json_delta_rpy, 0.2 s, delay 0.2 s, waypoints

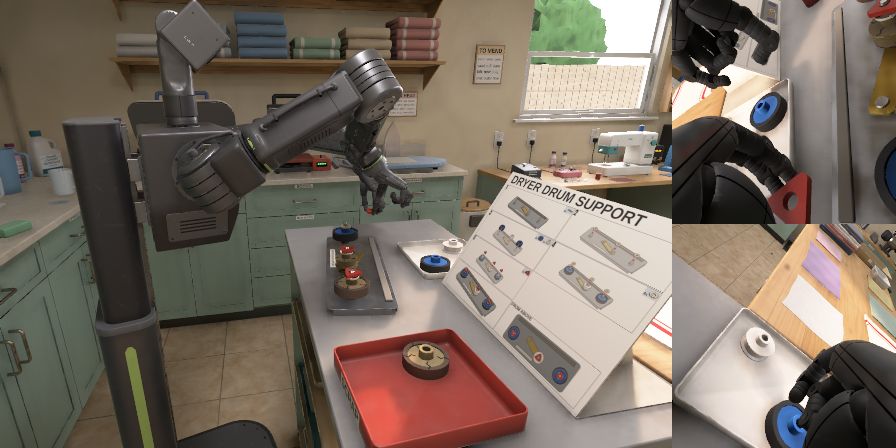R 545 -68 141, 0 0 -100, 92 -38 0, 26, tips 13 13 90, 13 66 91, 5 37 63, -8 34 55, -18 33 50. L 555 58 108, 1 0 -100, -14 99 0, 29, tips 13 -18 105, 20 -60 106, 6 -60 105, -9 -36 47, -18 -35 43. Base. Camera -36 -900 434, 42 85 -31, 90 -45 -1

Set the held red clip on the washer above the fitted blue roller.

{"right": {"position": {"x": 35.8, "y": -63.0, "z": 15.6}, "rotation": {"roll": -0.4, "pitch": 0.2, "yaw": -5.9}, "thumb": {"thumb_x": -0.1, "thumb_y": 0.0, "thumb_z": 0.0}, "index": {"index_x": -0.5, "index_y": -0.2, "index_z": 0.0}, "middle": {"middle_x": 0.4, "middle_y": -0.1, "middle_z": 1.2}, "ring": {"ring_x": -0.1, "ring_y": 0.1, "ring_z": -1.0}, "little": {"little_x": 0.2, "little_y": 0.0, "little_z": 0.1}}, "left": {"position": {"x": -66.8, "y": -8.3, "z": -4.2}, "rotation": {"roll": 0.0, "pitch": 0.4, "yaw": 1.8}, "grip": 0.18, "thumb": {"thumb_x": 0.9, "thumb_y": -9.9, "thumb_z": -2.0}, "index": {"index_x": -0.5, "index_y": 4.0, "index_z": -0.5}, "middle": {"middle_x": -0.3, "middle_y": 5.2, "middle_z": -1.4}, "ring": {"ring_x": 0.7, "ring_y": 1.4, "ring_z": 0.3}, "little": {"little_x": 0.3, "little_y": 0.0, "little_z": 0.1}}, "base": {"forward": 0.1, "left": 0.1, "turn_left": 0.0}}
